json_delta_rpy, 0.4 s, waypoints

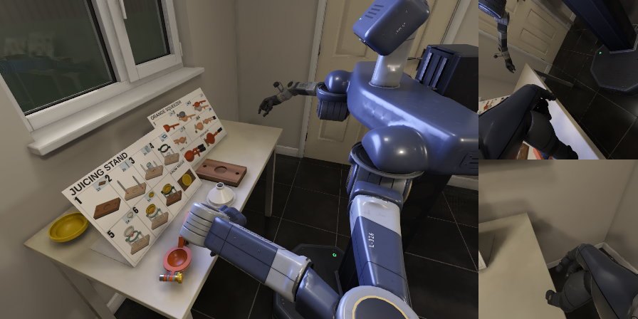R 345 -739 81, 49 38 -78, 57 -82 -5, 24, tips 15 20 124, 15 74 125, 6 43 74, -10 40 66, -21 39 60. L 411 209 114, 26 -17 -95, 55 84 0, 70, tips 15 11 123, 15 -105 124, 6 -43 74, -10 -40 66, -21 -39 59. Base. Camera 318 621 671, 11 -82 -57, -99 -11 -3

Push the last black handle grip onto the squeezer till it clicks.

{"right": {"position": {"x": -0.2, "y": -0.1, "z": -0.1}, "rotation": {"roll": 0.1, "pitch": 0.0, "yaw": 0.0}, "thumb": {"thumb_x": 0.0, "thumb_y": -0.2, "thumb_z": 0.0}, "index": {"index_x": 0.0, "index_y": -0.1, "index_z": 0.0}, "middle": {"middle_x": 0.0, "middle_y": 0.0, "middle_z": -0.3}, "ring": {"ring_x": -0.1, "ring_y": 0.0, "ring_z": -0.2}, "little": {"little_x": 0.2, "little_y": 0.0, "little_z": 0.0}}, "left": {"position": {"x": -0.2, "y": -0.2, "z": 0.1}, "thumb": {"thumb_x": -0.2, "thumb_y": -0.1, "thumb_z": 0.6}, "index": {"index_x": 0.0, "index_y": 0.0, "index_z": 0.2}, "middle": {"middle_x": 0.0, "middle_y": 0.0, "middle_z": -0.8}, "ring": {"ring_x": 0.0, "ring_y": -0.1, "ring_z": -0.1}, "little": {"little_x": 0.4, "little_y": -0.3, "little_z": 0.1}}, "base": {"forward": -47.3, "left": -109.4, "turn_left": 9.9}}
